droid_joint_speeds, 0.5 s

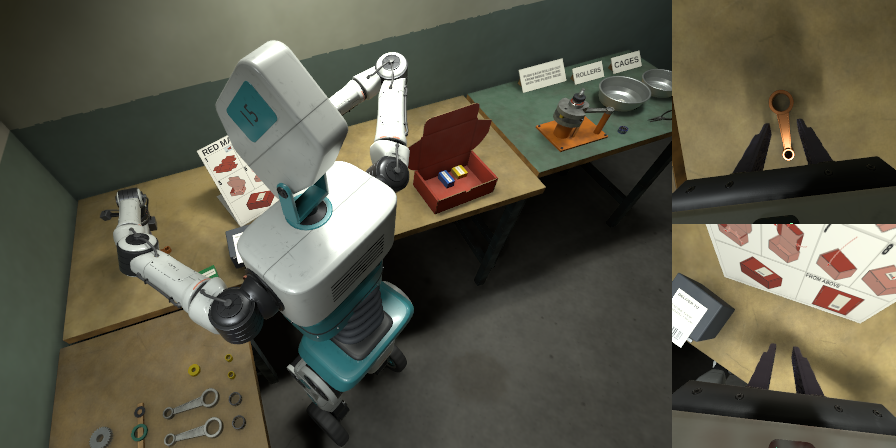R joints 124 53 -120 135 -85 73 -103, 354 -205 951, 14 0 -99, 0 -100 0, 30. L joints 89 13 -118 38 -80 71 -95, 657 257 825, 10 18 -98, 87 -49 0, 49. Torso joints 354. Base. Camera -350 305 1895, 45 -40 -80, -74 -67 -7

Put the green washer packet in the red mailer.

[0.00, 0.00, 0.00, 0.00, 0.00, 0.00, 0.00, 0.77, -0.04, -0.02, 0.00, -0.06, 0.00, -0.01, -0.03, 0.65, 0.000, 0.000, 0.000, 0.000]
